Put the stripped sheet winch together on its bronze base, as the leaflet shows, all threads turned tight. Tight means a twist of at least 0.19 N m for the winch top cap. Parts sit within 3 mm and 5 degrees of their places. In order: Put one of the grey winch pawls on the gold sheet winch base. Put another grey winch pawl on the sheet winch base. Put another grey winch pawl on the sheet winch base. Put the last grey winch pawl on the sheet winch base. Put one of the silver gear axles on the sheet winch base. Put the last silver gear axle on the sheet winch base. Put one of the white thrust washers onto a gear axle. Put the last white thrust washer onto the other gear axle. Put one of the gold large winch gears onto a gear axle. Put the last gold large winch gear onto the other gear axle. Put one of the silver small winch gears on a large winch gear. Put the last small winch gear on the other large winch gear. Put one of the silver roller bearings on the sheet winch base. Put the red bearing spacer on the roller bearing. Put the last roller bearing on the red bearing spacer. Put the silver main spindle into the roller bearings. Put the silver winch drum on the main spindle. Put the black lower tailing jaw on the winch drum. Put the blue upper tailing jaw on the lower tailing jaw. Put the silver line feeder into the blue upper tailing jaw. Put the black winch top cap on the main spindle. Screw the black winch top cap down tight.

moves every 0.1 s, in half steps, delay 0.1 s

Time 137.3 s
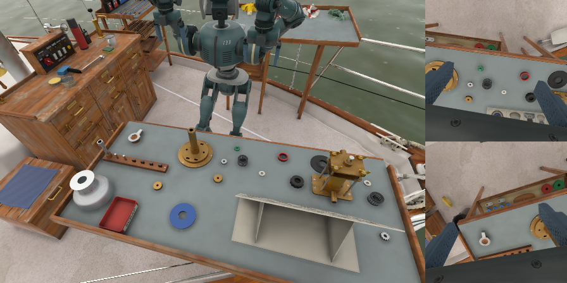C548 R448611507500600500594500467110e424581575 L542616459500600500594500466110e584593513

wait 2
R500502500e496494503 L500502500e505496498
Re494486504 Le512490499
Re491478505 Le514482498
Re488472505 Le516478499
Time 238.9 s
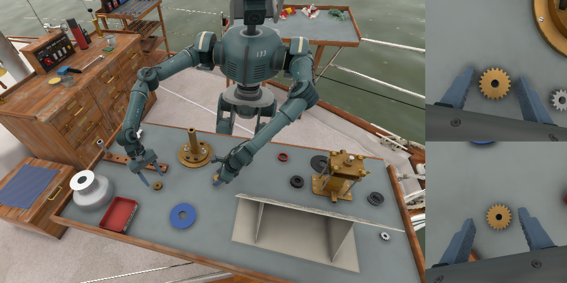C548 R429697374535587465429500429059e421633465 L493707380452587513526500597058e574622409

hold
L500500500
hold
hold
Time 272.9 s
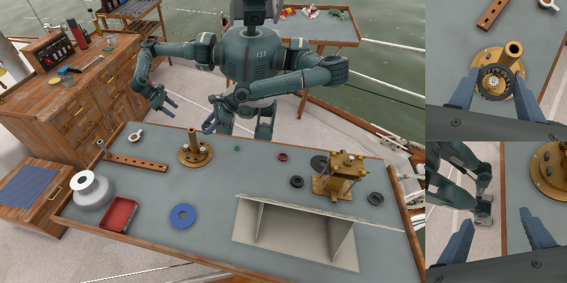C548 R444680463566575494491499400063e409634542 L482659413433574495492500600046e594601412

L420492521
L441516515
L465526507
L487520503
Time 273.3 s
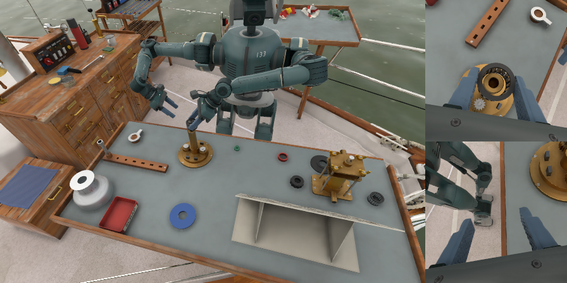C548 R444680463566574494491499400063e409634542 L467658417433574495492500600046e578601413

L497508501
hold
hold
L500504500
L500508500
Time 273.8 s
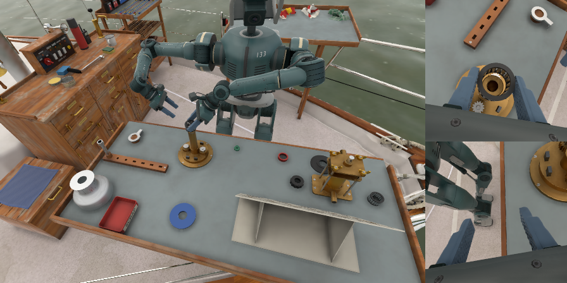C548 R444680463566574494491499400063e409634542 L466660417433574495492500600046e576602413

L502510501
L502510501
L500510500
L500512500e495496502
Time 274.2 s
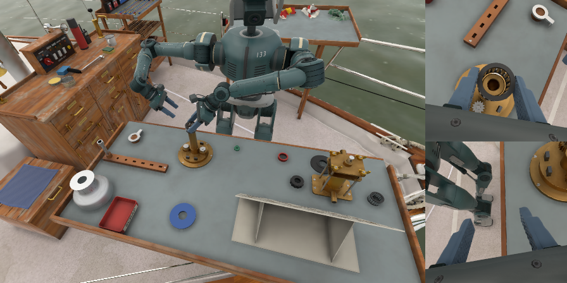C548 R444680463566574494491499400063e409634542 L467662417433574495492500600046e576602413

L500512500e495496502
L500512500
L500512500
L500510500
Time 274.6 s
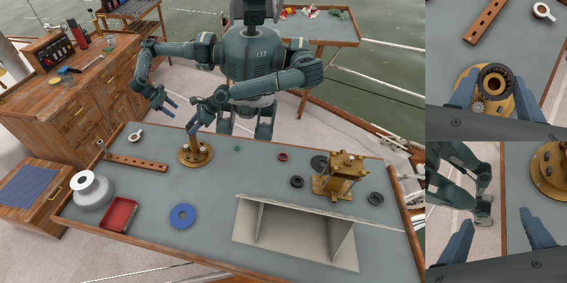C548 R444680463566574493491499400063e409633542 L466665417433574495492500600046e575602413

hold
hold
L500504500
L501518498
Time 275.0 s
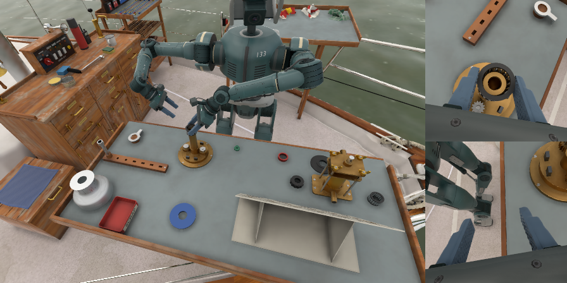C548 R444680463566574494491499400063e409633542 L466666417433574495492500600046e574603413

L501536498
L500546500
L500550500
L502552501
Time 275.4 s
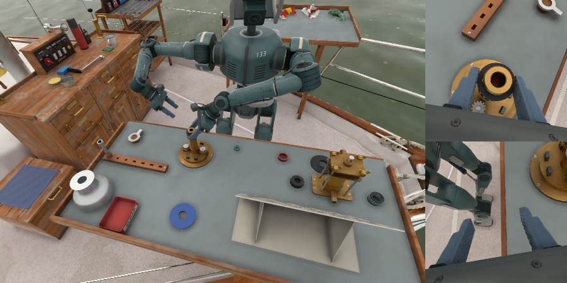C548 R444680463566574494491499400063e409633542 L466674417433574495492500600046e573606413

L502552501
L500550500e487522498
L500548500
L500540500
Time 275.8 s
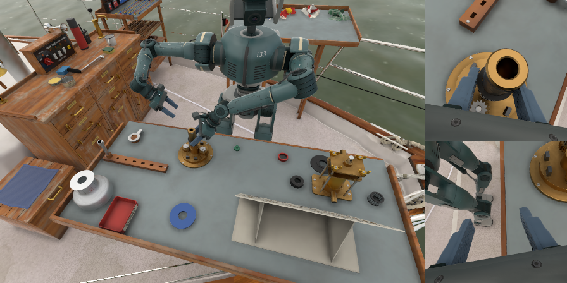C548 R444680463566575494491499400063e409633542 L467685417433574495492500600046e571611412

L500532500
L500524500
L500516500500500500510
hold
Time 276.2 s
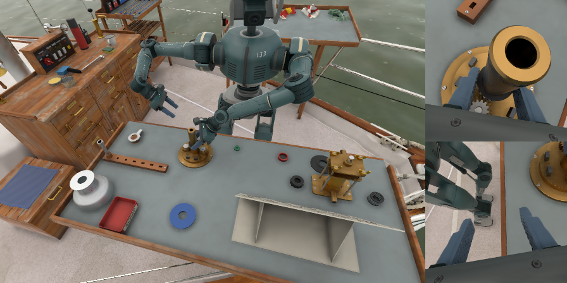C548 R444680463566574494491499400063e409634542 L467691417433574495492500600046e570616411

hold
hold
L502496501
L513478502
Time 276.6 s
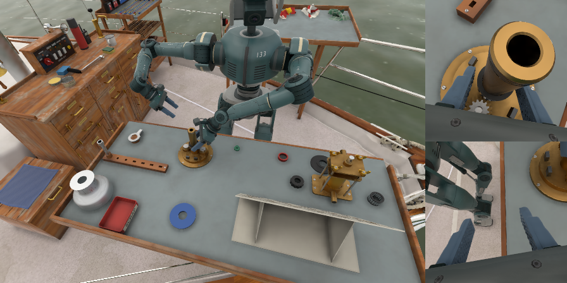C548 R444680463566574494491499400063e409634542 L467691417433574495492500600056e570617411

L528458503500498500500
L559452502500496500500e555458496
R504500497 L586458502498494499503e580458495
R525504490 L600466496500492500500e597468497
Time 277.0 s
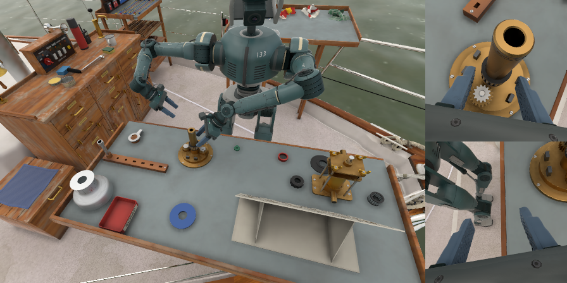C548 R444680463567574493491499400063e409634542 L475683417433574493490500599056e576611410

R553506479 L606472490500492500500e606476501
R575510470 L607476482501490498500e607478509
R589510464 L607478477501488498500e607480517
R597512461 L606480475500486500500e607484526
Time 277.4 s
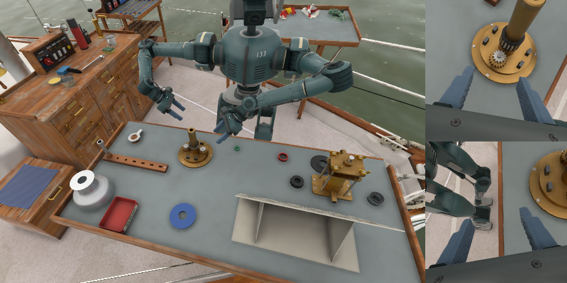C548 R456682458566574494491500400063e407632537 L497677415434574488483500599059e598605411

R598512459 L606482475500486500503e608486534
R598512459 L607480473501486498500e608486543
R598512459 L605480472501488498503e614504550
R598512459500502500500 L605482472500488500500e615530557
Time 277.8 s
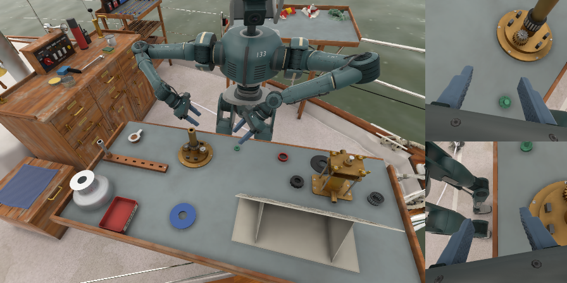C548 R476684450566574494491500400063e404627520 L519673409435574482473500596063e621602417

R598512459 L605482472500486500500e613540565
R599512458 L607482473501486498500e607550573
R597514457 L606482475501486498500
R596514454e551480375 L607482477501486498500
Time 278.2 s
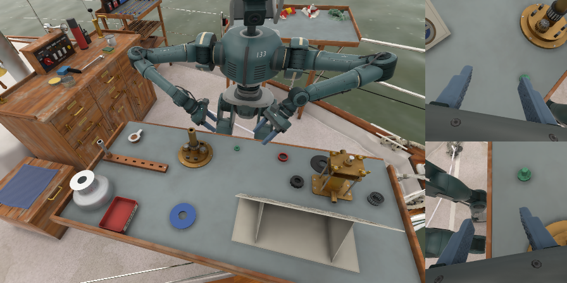C548 R497687441567574494491500400063e406623495 L542669404437574476464500593063e645610431

R596512454 L606480479500486500500
R596512454 L607480482500486500500
R597512452 L608480484500484500500
R596512451 L608482489501484498500
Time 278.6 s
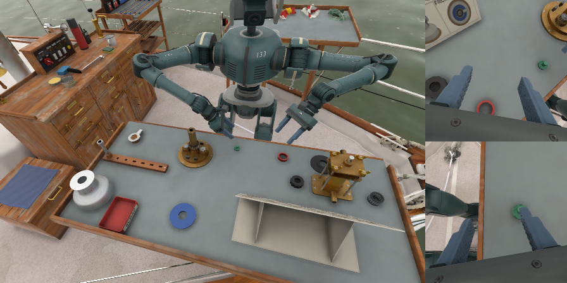C548 R518690432567574494491500400063e418620470 L564665399440574469455500589063e661622450

R596512451 L609482492501482498500
R596512451497500501500e594496424 L609482492501482498500
R596512451e595498433 L610484490500482500500e507560572
R595512453 L612486486500484500500e501554561
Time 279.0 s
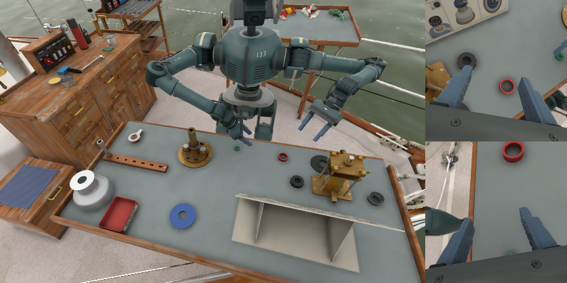C548 R538692422567574494491500400063e436619452 L587661398444574462444500583063e668636469

R597512452 L611490483501484498500e499544551
R596512451 L610498481501482498500e497530538
R595510453 L608506475500482500500e496524531
R587510456 L605522472500482500500e496520527
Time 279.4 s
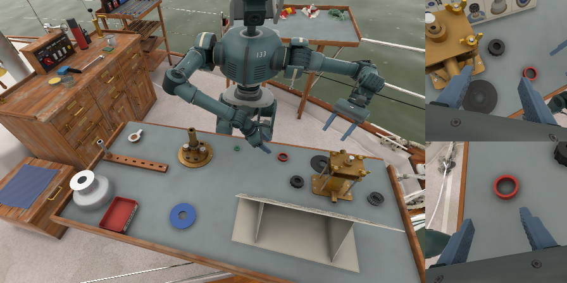C548 R558695413567574494491500400063e455623441 L610659394449574456434500575063e668645481

R574508463 L599534467501482498500e496514516
R543506477 L594546459501482498500e498506508
L587550454500482500500e501496498
L580554446500482500500e502494487
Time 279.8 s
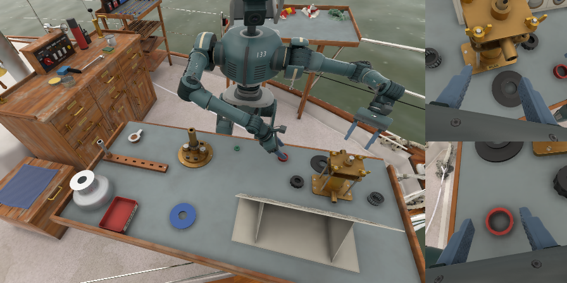C548 R571696407567574494491500400063e470628438 L631667386455574450425499567063e667649484

L571556437499482497500
L561558427499482497500
L551558420500480500500
L535558415500480500500e502440429
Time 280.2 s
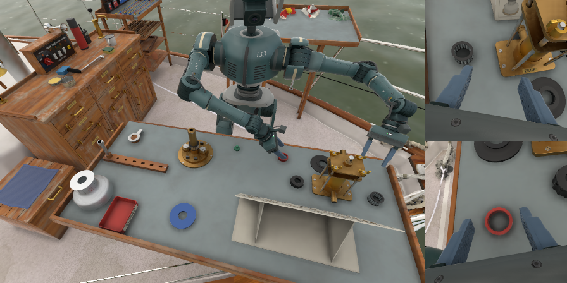C548 R571696407567574494491500400063e470628438 L645679373462574445418500557063e668645479

L522558410499480497500e496426418
L511554414499482497500e486432411
L504544428498484499500e478456418
L502526456e485476450
